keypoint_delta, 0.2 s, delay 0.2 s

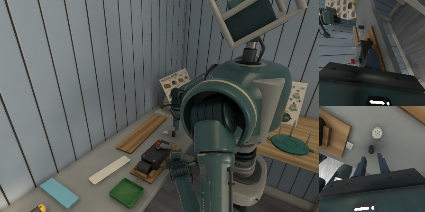R 103 577 932, 0 100 -1, -18 1 98, 33. L 72 586 672, -3 44 90, 1 90 -44, 0. Base. Camera 1494, 0 43 90, 100 -1 0

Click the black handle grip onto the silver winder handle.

R488536499497501499502501500 L499500500
